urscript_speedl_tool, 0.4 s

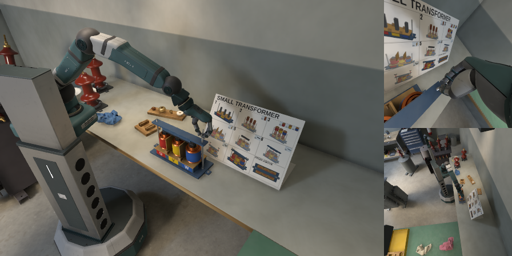R 20 606 832, 0 100 0, 94 0 -33, 8, tips 16 33 124, 21 57 125, 4 56 126. Base. Camera 814, -2 57 82, 100 4 0

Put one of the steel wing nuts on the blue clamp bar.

speedl(in_tool([-0.001, -0.004, 0.029, 0.00, 0.00, 0.00]), a=5)
rq_move(255)
set_thumb([0.000, 0.000, 0.000])
set_index([0.000, 0.000, 0.000])
set_middle([0.000, 0.000, 0.000])
set_base([0.000, 0.000, 0.000])
